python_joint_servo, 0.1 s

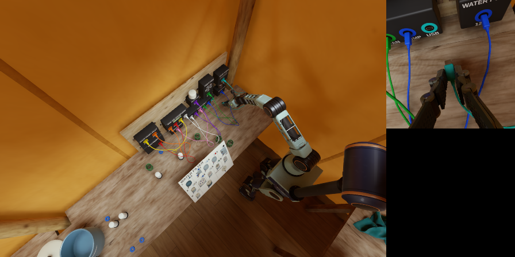R joints 3 57 -16 89 86 20 -92, 714 -121 86, 54 4 -84, 7 -100 0, 16. Torso joints 417. Base. Camera 264 626 1453, 31 -26 -91, -68 -73 -3
arm.servo_j([0.050, 0.997, -0.277, 1.549, 1.510, 0.342, -1.603])
arm.gripper.move(0.016)
torso.move(0.417)
base.move(0.000, 0.000, 0.000)

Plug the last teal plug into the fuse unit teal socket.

arm.servo_j([-0.063, 1.053, -0.313, 1.467, 1.439, 0.274, -1.361])
arm.gripper.move(0.000)
